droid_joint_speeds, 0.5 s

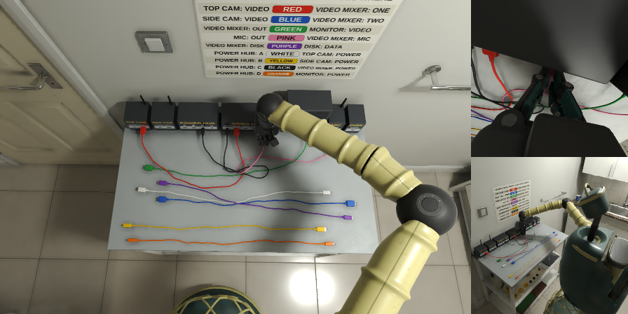R joints 104 41 62 91 -79 -72 49, 820 -238 45, 0 0 -100, -5 -100 0, 11. Torso joints 610. Base. Camera 371 -115 1119, 33 -1 -94, -4 -100 0

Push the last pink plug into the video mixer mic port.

[0.00, -0.01, 0.00, -0.03, 0.01, 0.00, -0.02, 1.00, 0.000, 0.000, 0.000, 0.000]
